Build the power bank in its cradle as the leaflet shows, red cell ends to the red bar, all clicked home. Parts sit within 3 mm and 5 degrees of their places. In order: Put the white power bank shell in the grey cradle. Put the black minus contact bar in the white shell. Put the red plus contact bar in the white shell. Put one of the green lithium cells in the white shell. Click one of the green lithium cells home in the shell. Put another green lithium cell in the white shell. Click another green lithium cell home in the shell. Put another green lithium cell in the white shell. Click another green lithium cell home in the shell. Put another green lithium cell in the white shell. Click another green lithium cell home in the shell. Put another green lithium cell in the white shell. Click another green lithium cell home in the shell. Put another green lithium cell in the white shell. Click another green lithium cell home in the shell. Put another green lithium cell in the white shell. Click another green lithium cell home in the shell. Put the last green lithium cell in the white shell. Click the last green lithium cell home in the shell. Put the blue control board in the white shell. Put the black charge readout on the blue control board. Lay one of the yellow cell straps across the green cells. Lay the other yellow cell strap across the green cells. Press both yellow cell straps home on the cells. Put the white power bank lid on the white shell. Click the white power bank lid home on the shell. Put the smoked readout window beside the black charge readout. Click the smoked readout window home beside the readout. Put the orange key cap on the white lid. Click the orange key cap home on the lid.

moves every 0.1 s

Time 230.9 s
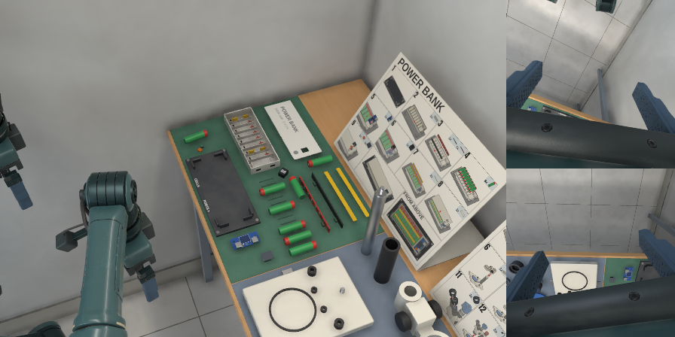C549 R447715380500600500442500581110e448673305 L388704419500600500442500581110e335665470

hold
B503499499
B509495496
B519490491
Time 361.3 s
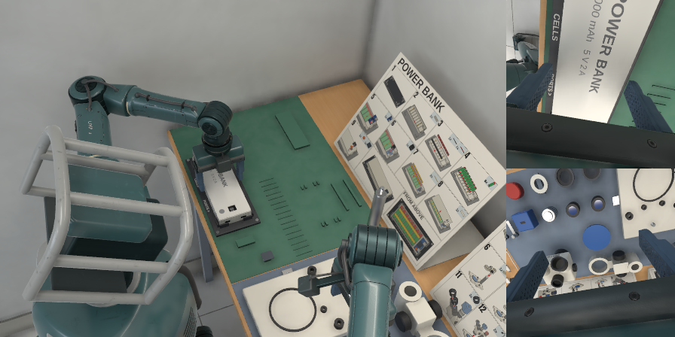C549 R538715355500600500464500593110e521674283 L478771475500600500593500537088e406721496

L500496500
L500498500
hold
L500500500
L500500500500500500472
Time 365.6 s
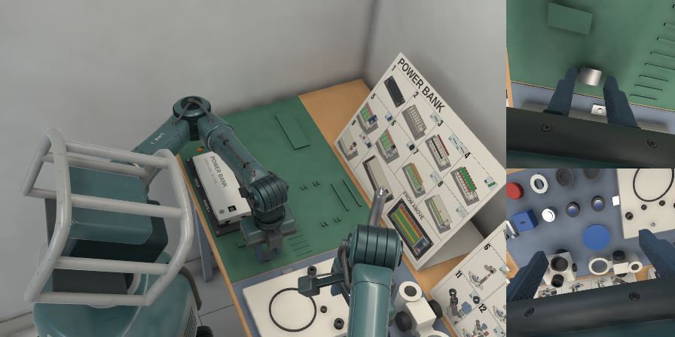C549 R538715355500600500464500593110e521674283 L506777427500600500593500536034e464730488

L500505500500500500488
hold
hold
hold
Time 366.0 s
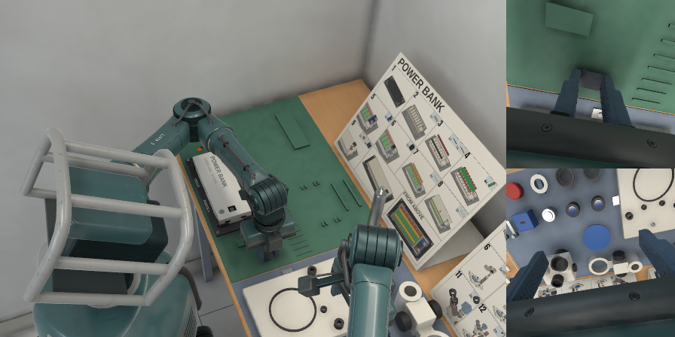C549 R538715355500600500464500593110e521674283 L506778427500600500593500536025e464731488

L499498500
L499489500
L498479503
L491475513
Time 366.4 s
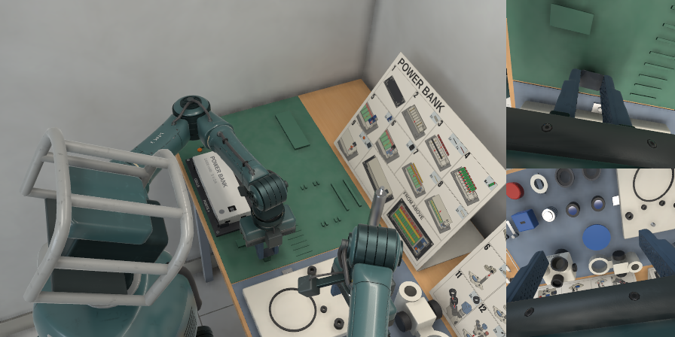C549 R538715355500600500464500593110e521674283 L506774427500600500593500536025e463728489

L482477526
L474485538
L470493544e443491519
L469499543e439492515
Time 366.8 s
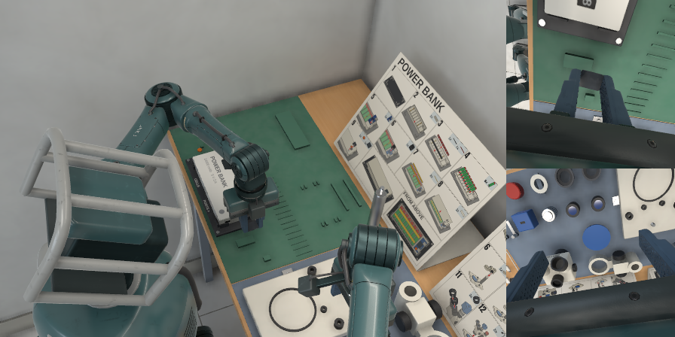C549 R538715355500600500464500593110e521674283 L496767442500600500593500536025e445724496

L472501539
L479503530501499500500
L487502520
L493501510
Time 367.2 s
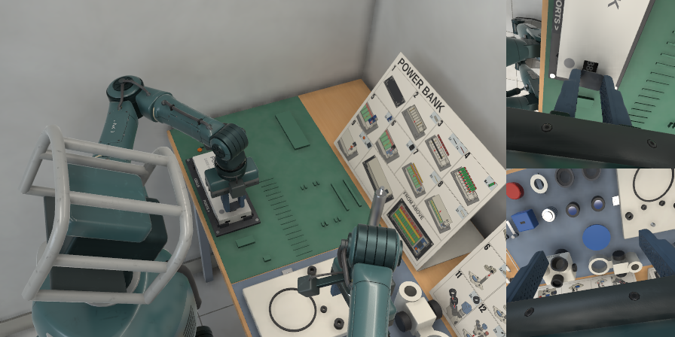C549 R538715355500600500464500593110e521674283 L486768455501600500593499537025e426723499

hold
hold
hold
hold
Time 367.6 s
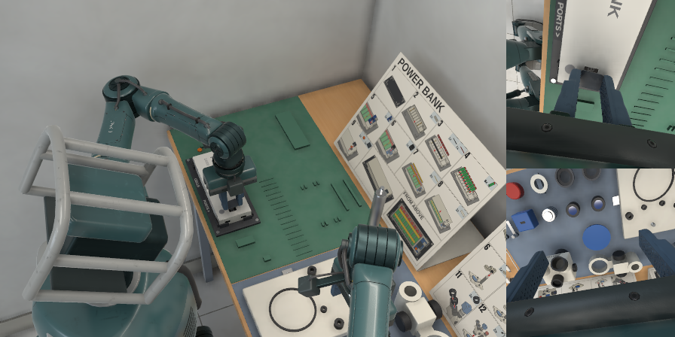C549 R538715355500600500464500593110e521674283 L485768456500600500593500537025e425723499

L500504500
L500508501
L500508501
L500505500
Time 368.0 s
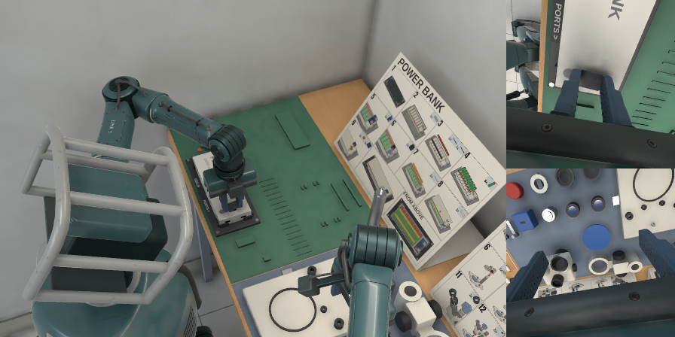C549 R538715355500600500464500593110e521673283 L485770456500600500593500537025e424723499

L500504500
L500503500500500500510
L500501500500500501507
hold
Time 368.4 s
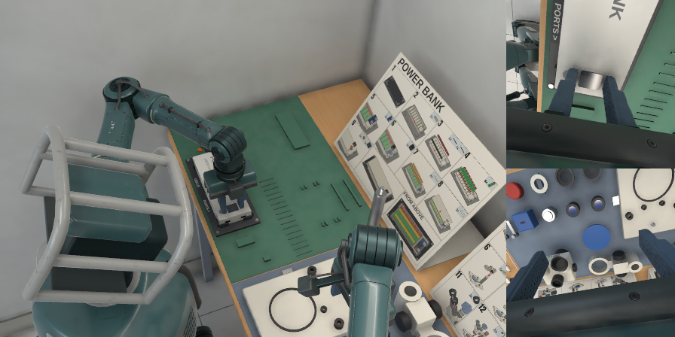C549 R538715355500600500464500593110e521673283 L485771456499600500593500537032e424724499

hold
hold
L500497500
L500495500
hold
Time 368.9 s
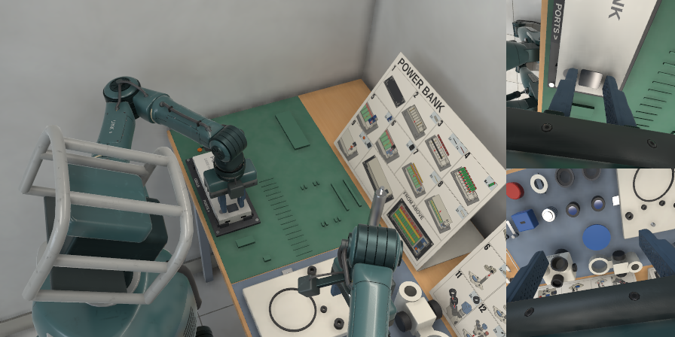C549 R538715355500600500464500593110e521673283 L485770456500600500593500537032e425723499

L500499499
L500500499500500500475
hold
hold
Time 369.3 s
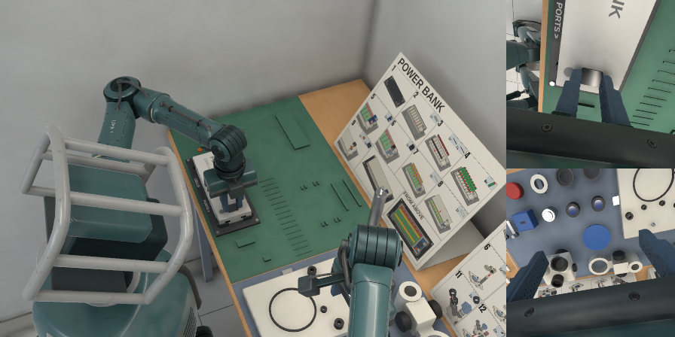C549 R538715355500600500464500593110e521673283 L485770456500600500593500537019e425723499

hold
hold
hold
hold
L500503500
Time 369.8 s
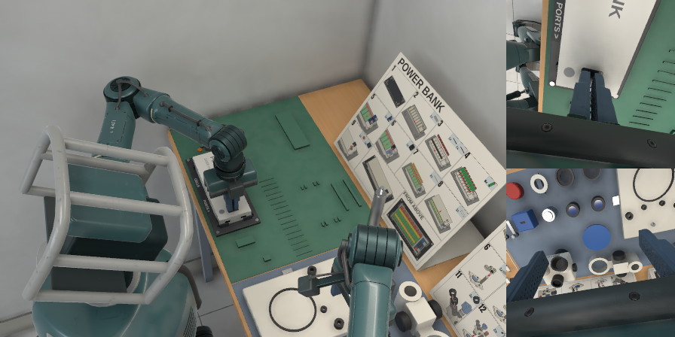C549 R538715355500600500464500593110e521673283 L485770456500600500593500537004e425723499

L500506500
L500507500
L500507500
L500508500
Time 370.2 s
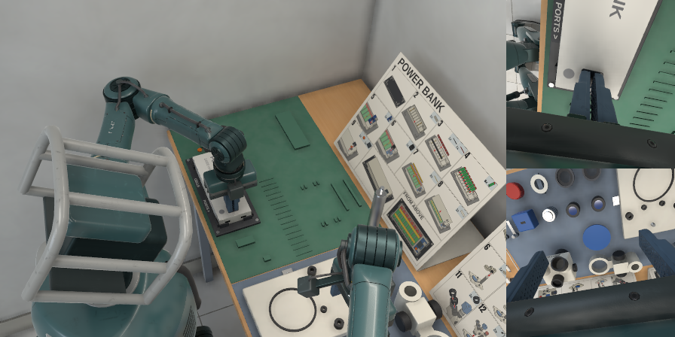C549 R538715355500600500464500593110e521673283 L485771456500600501593500537004e425723499

L500509500499500500500
hold
hold
L500501502
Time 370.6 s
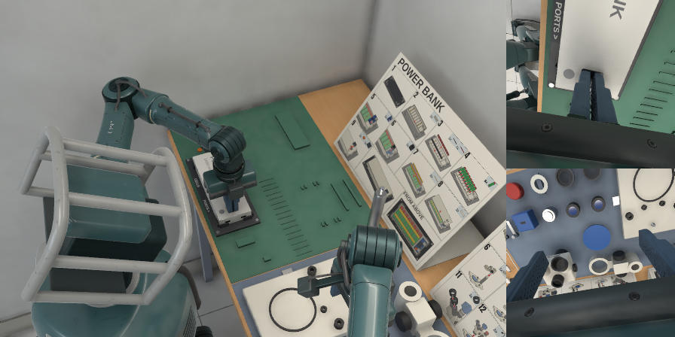C549 R538715355500600500464500593110e521673283 L485771456500600500593500537004e424724499

L498494505500502501500
L494492517500506500500
L488493529500511500530
L482497542500516500500
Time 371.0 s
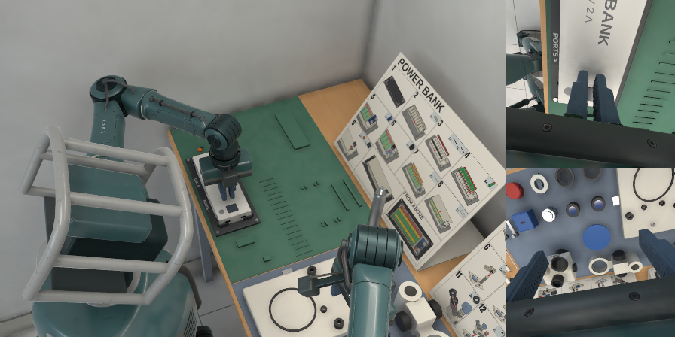C549 R538715355500600500464500593110e521674283 L482768464500600500597501526013e417722498

L480499550500520500500
L479500553501522500500
L478500553501522500500
L478501553501522500500
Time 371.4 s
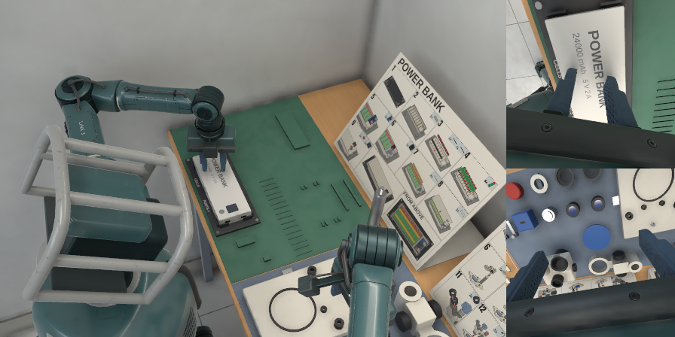C549 R538715355500600500464500593110e521674283 L472768487500600500600500495034e400719494

L478501553500522500500e475497491
L479501549500522500500
L482500543501520500500
L487500532501515500500
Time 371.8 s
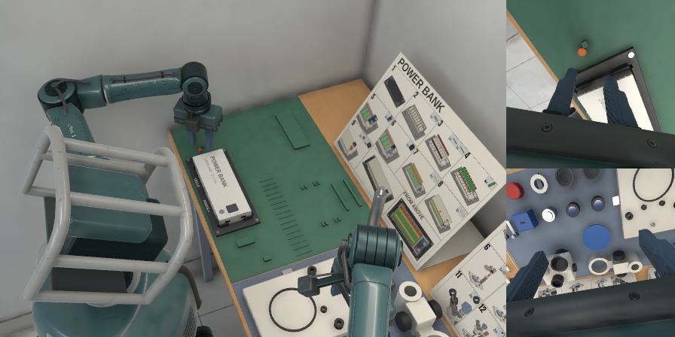C549 R538715355500600500464500593110e521674283 L464769507500600499594500466034e391717490

L492500522501509500500
L496501511501504500500
hold
L500500500
hold
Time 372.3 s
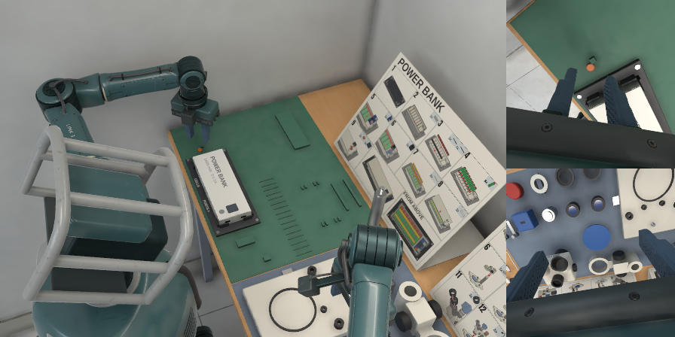C549 R538715355500600500464500593110e521674283 L462769511500600500592500460034e390717490

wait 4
L501500499
hold
L500500500
hold
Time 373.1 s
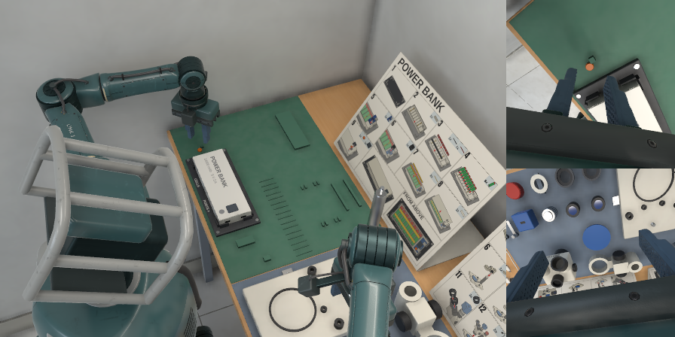C549 R538715355500600500464500593110e521674283 L463769510500600500592500460034e390717490

L500504500500500500487
L500510500
L500517500
L500521500
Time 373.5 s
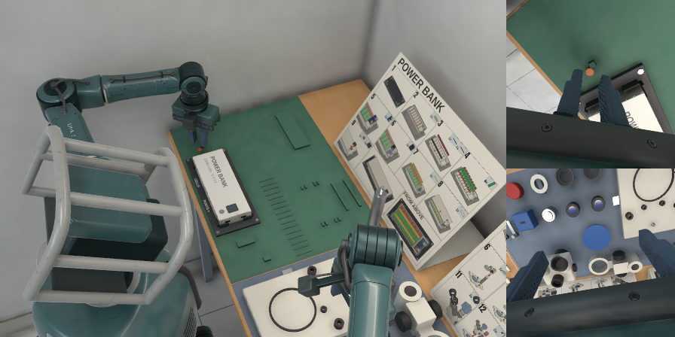C549 R538715355500600500464500593110e521674283 L463774511500600500592500460021e390717490

L500520500
L499515500
L500509500
L500505500
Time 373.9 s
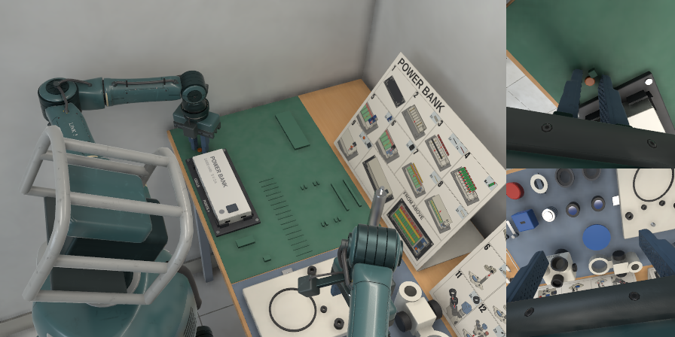C549 R538715355500600500464500593110e521674283 L463780511500600500592500460021e391717490

L500502500499501501488
hold
L500501500500500500500
hold
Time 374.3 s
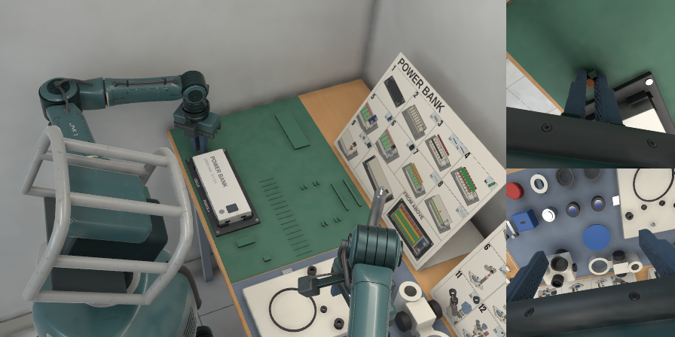C549 R538715355500600500464500593110e521674283 L463780511500600500592500460011e391717490

hold
hold
L500495500500500500497
L500485500
L503475492500503500500
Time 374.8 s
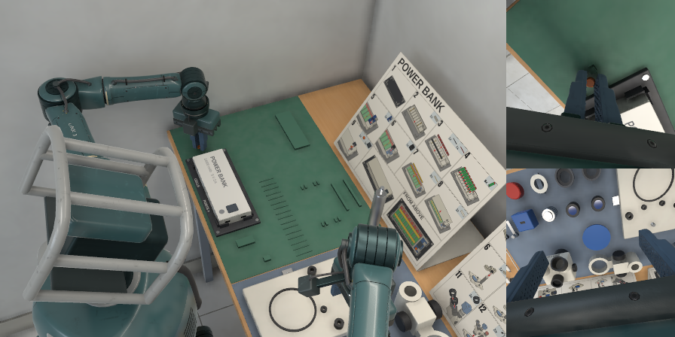C549 R538715355500600500464500593110e521674283 L463776510500600500591500460011e391717490

L507474478500508500500
L511478463500513500500
L514485452500518500500
L516491446500521500500
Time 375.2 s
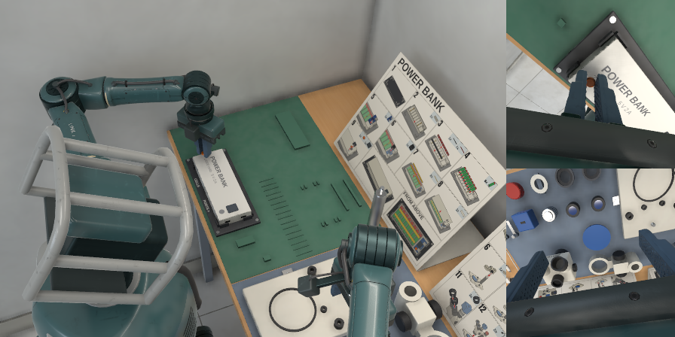C549 R538715355500600500464500593110e521674283 L468767493500600500580500441011e392717491

L517495444500522500500
L517498444499522500500
L517501444499522500500
L517502447499522500500
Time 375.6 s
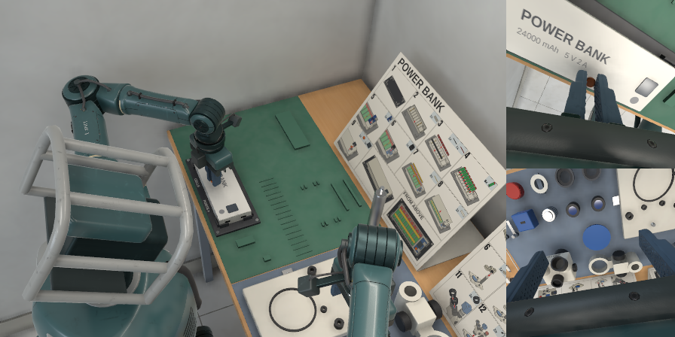C549 R538715355500600500464500593110e521674283 L475767470500600500557500418011e403719495

L515502451499521500500e543507510
L512502459499517500500e538503507
L509501471500511500500
L505501483500506500500
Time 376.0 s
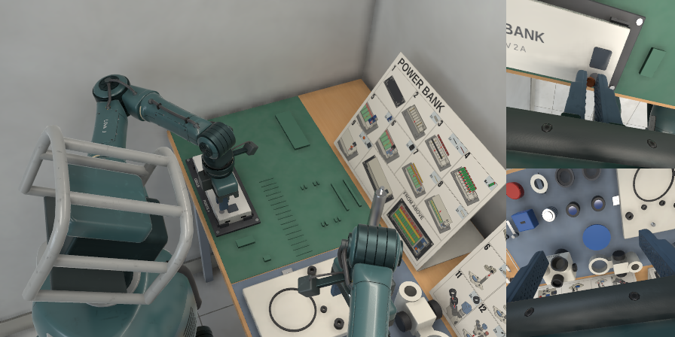C549 R538715355500600500464500593110e521673283 L480767454500600501538501407011e419722498

hold
L500500499499501500500
L500500500499500500500
hold
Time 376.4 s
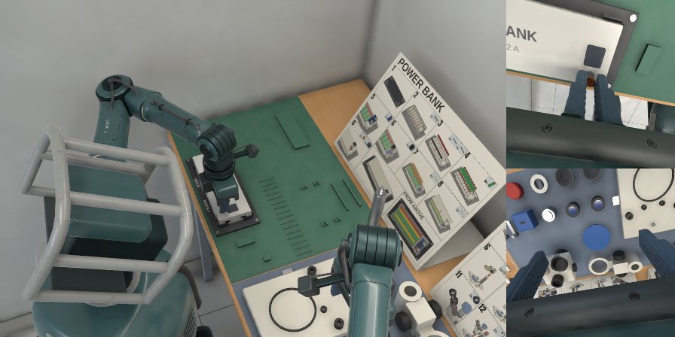C549 R538715355500600500464500593110e521673283 L480767453500600500537500407011e421722498

L500502500
L499506500
L499508500
L500507500
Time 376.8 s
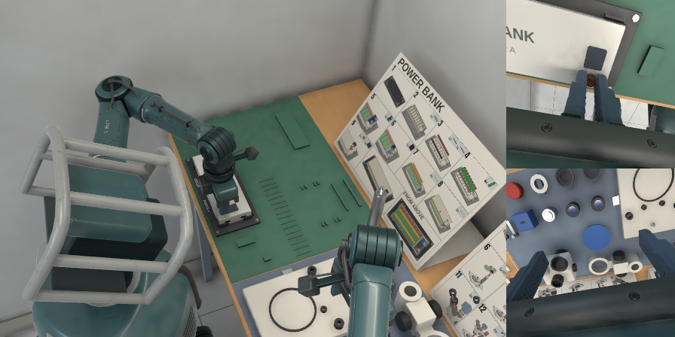C549 R538715355500600500464500593110e521674283 L480770454500600500537500407011e420722498

L500505500
L500503500
L500501500500500500508
hold
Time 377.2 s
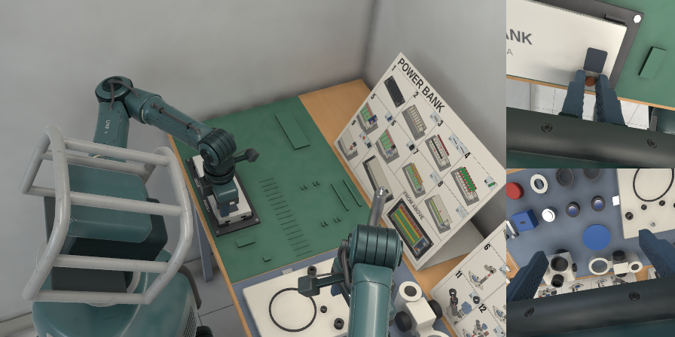C549 R538715355500600500464500593110e521674283 L480771454500600500537500407019e420723498

L500500500
hold
L500498500
L500495500
L499495500
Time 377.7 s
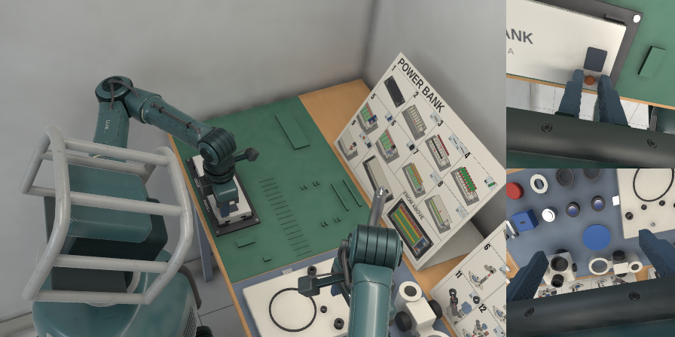C549 R538715355500600500464500593110e521674283 L480770454500600500537500407019e420723498

L498497499
L498499499
hold
hold
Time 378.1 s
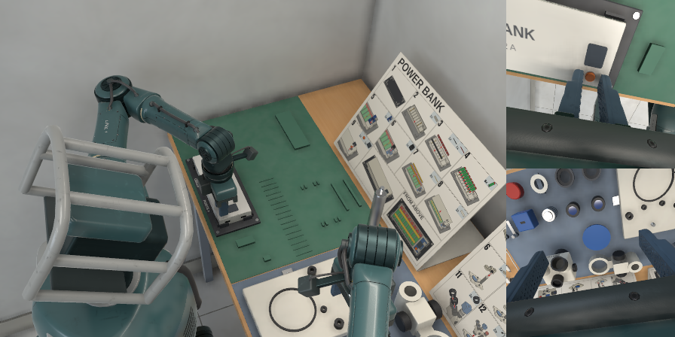C549 R538715355500600500464500593110e521674283 L479769453500600500537500407019e420722498

L500500500500500500481
hold
hold
hold
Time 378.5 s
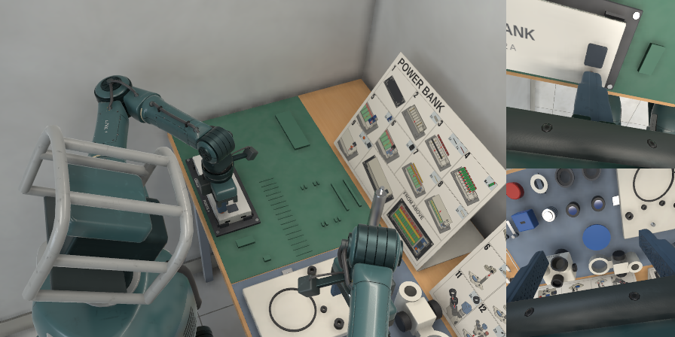C549 R538715355500600500464500593110e521674283 L479769453500600500537500407000e420722498

hold
hold
L500502500
L500505500
L500507500
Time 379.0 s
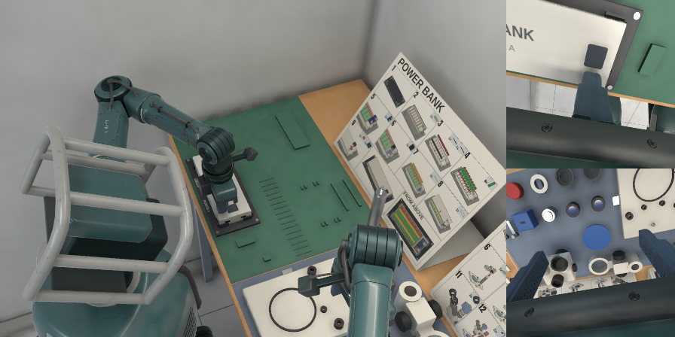C549 R538715355500600500464500593110e521674283 L479770453500600500537500407000e420723498

L500505500
L500505500
L499505500
hold
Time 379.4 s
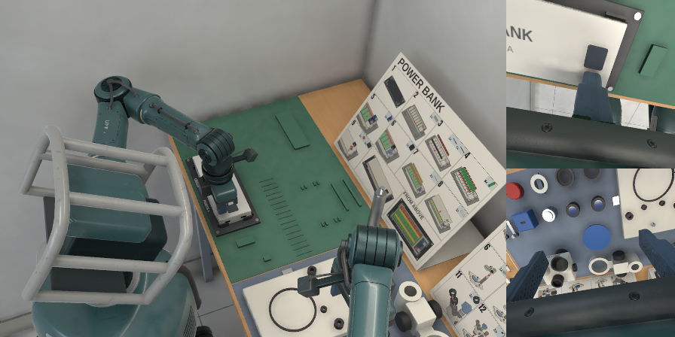C549 R538715355500600500464500593110e521673283 L479770453500600500537500407000e420723498

hold
L500495500
L500483500
L502465501
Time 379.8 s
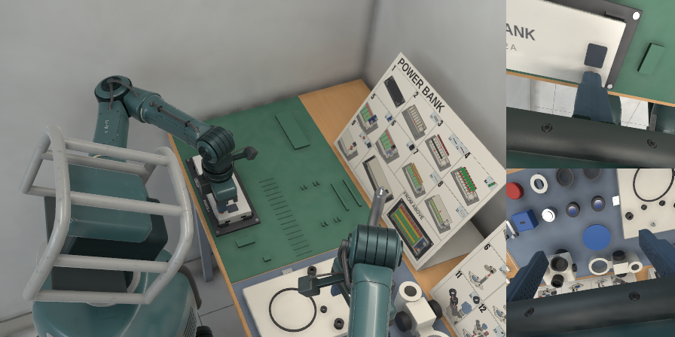C549 R538715355500600500464500593110e521674283 L479767453500600500537500407000e420722498

L504454502500500500540
L505452502500500500540
L505456502500500500540
L504466502500500500540
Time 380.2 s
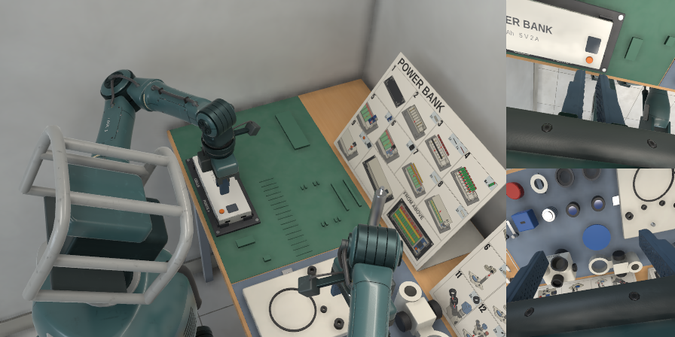C549 R538715355500600500464500593110e521674283 L481748454500600500537499407019e426718499

L502478501500500501540
L501489501500500501532
hold
hold
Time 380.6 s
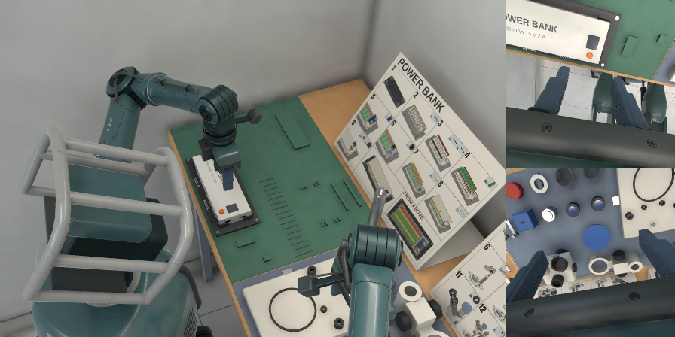C549 R538715355500600500464500593110e521673283 L482742454500600499536500407055e428716499

hold
hold
hold
hold
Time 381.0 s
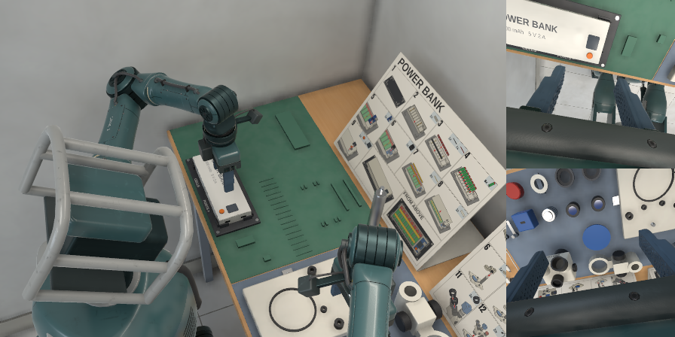C549 R538715355500600500464500593110e521673283 L482742454500600499536500407060e429716499

hold
hold
hold
hold
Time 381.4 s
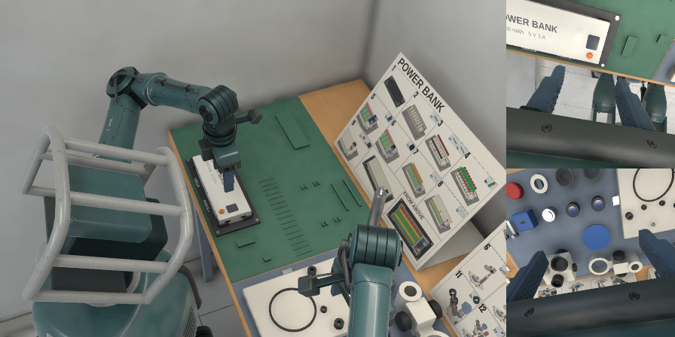C549 R538715355500600500464500593110e521674283 L482742454500600499536500407060e429717499

done
